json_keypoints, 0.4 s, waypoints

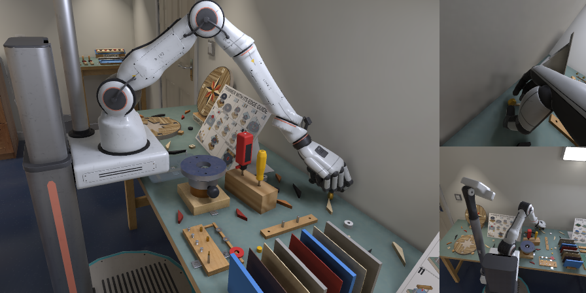R 686 -347 855, 25 0 -97, 36 -93 9, 18, tips 24 39 155, 24 95 157, 8 61 106, -14 57 94, -30 55 84. Base. Camera -112 -1015 1434, 43 80 -41, 89 -45 4
{"arm": {"points": [655.3, -347.8, 970.7, 679.0, -329.7, 852.9, 692.4, -364.8, 856.3], "thumb": [24.2, 39.1, 154.7], "index": [24.2, 94.8, 156.5], "middle": [8.4, 61.5, 105.6], "ring": [-13.9, 56.9, 93.8], "little": [-30.3, 55.2, 84.4]}, "base": [0.0, 0.0, 0.000]}

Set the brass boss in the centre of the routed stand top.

{"arm": {"points": [656.5, -363.9, 950.7, 679.6, -344.6, 833.0, 694.4, -379.6, 836.3], "thumb": [24.2, 39.2, 154.7], "index": [24.8, 94.9, 156.3], "middle": [8.3, 61.7, 106.0], "little": [-29.9, 55.3, 84.3]}, "base": [-0.1, 0.0, 0.000]}
